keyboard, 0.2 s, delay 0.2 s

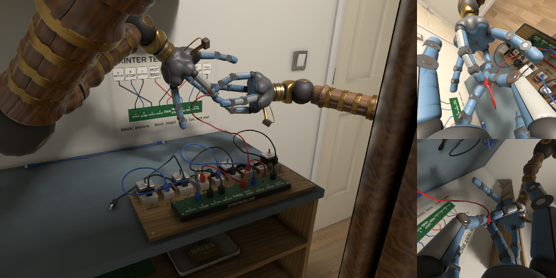R 30 214 922, -99 0 -15, -1 -100 0, 5, tips 0 -12 178, 115 0 177, 0 13 178, -120 0 176. L 6 208 911, 66 67 34, 46 0 -89, 18, tips 0 19 179, 127 0 171, 0 -19 179, -131 0 169. Base. Camera 451, 0 37 93, 100 -1 0

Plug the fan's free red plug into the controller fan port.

R> x5 L> a1 f1 i6 l11 index 3 0 -2 ring -1 0 -1
